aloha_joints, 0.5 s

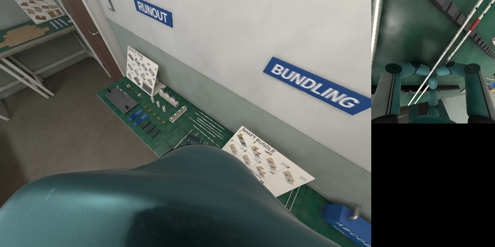R joints -8 -3 79 14 -67 120, 328 10 794, -18 -36 -91, -41 -82 41, 15, tips 0 -17 137, 14 8 136, -12 7 137. Torso joints 838. Base. Camera 92 17 1714, 46 13 -88, 27 -96 0
[-0.139, -0.054, 1.385, 0.246, -1.177, 2.099, 0.10, 0.000, -0.017, 0.137, 0.014, 0.008, 0.136, -0.012, 0.007, 0.137, 0.838, 0.000, 0.000, 0.000]

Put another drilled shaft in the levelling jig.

[-0.139, -0.053, 1.383, 0.247, -1.175, 2.097, 0.01, 0.000, -0.015, 0.137, 0.007, 0.004, 0.136, -0.004, 0.002, 0.136, 0.838, 0.000, 0.000, 0.000]
